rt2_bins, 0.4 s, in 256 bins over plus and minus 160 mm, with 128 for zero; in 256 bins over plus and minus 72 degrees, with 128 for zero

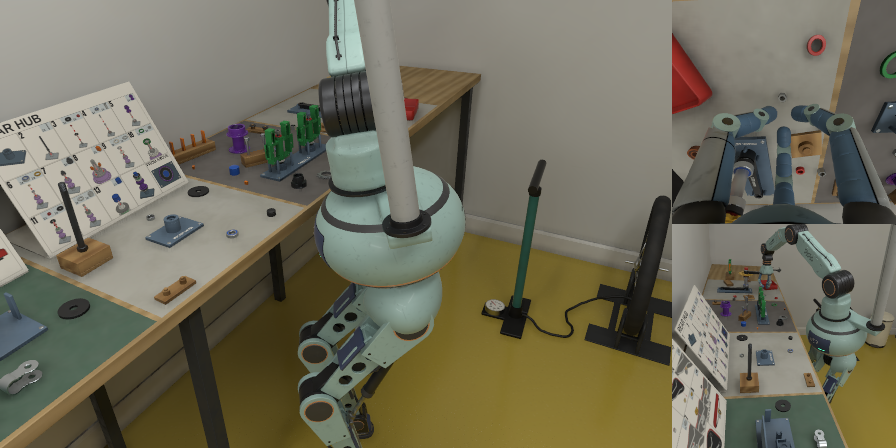R -119 -637 877, 0 0 -100, 92 40 0, 20, tips 0 -18 147, 16 9 146, -16 9 146. Base. Camera 54 1052 1428, -3 -86 -50, -100 6 -4

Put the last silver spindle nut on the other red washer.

0 127 126 87 128 128 129 219 128 128 128 128 128 128 128 128 128 128 128 128
